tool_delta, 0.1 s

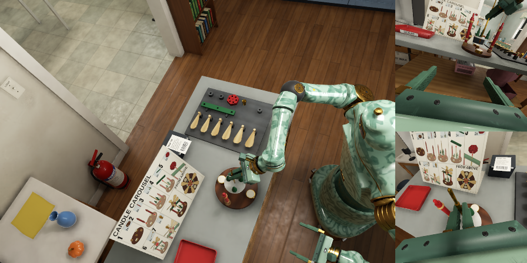R -79 1076 343, -79 61 -6, -7 0 100, 7. L 165 1247 111, -87 17 46, 46 -4 89, 110. Base. Camera 1263, -18 87 46, 98 20 0

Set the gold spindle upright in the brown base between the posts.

R491500507501500500493 L500500500 B500500500
